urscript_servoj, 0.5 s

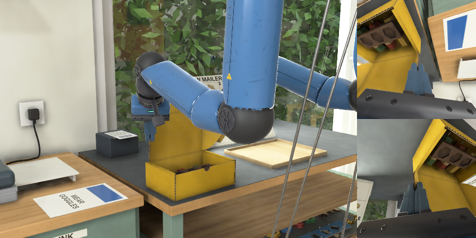R joints -6 -6 115 12 -80 -25, 490 -124 1023, 45 26 -85, -53 85 -2, 5. L joints -4 -4 114 15 -81 -29, 498 129 1025, 44 -28 -85, 57 82 2, 2. Torso joints 845. Base. Camera -390 766 1283, 76 -63 -19, -64 -77 -1
servoj([-0.1075, -0.1007, 2.0037, 0.2164, -1.3975, -0.4350]) # right
rq_move(241) # right
servoj([-0.0726, -0.0753, 1.9834, 0.2538, -1.4155, -0.5112]) # left
rq_move(250) # left
set_torso([0.845])
set_base([0.000, 0.000, 0.0000])

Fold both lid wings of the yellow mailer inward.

servoj([-0.4333, -0.1185, 2.0012, -0.2637, -1.3593, 0.4797]) # right
rq_move(255) # right
servoj([-0.3926, -0.1179, 1.9981, -0.2225, -1.3350, 0.3864]) # left
rq_move(254) # left
set_base([0.000, 0.000, 0.0002])
